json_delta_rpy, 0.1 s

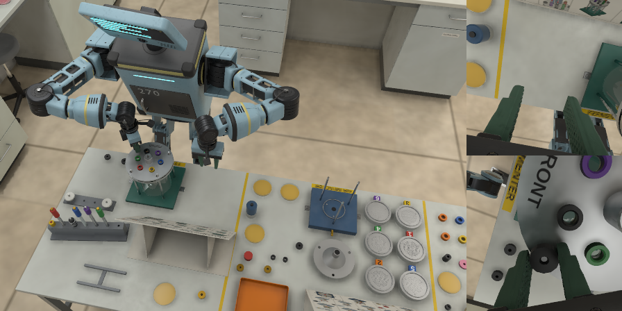R 297 -64 211, 1 0 -100, 81 59 0, 28. L 389 283 314, 0 0 -100, 0 -100 0, 45. Base. Camera 1203 547 1539, -58 -12 -81, -21 98 0

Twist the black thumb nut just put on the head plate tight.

{"right": {"rotation": {"roll": -0.2, "pitch": 0.0, "yaw": -11.8}, "grip": 0.17}}
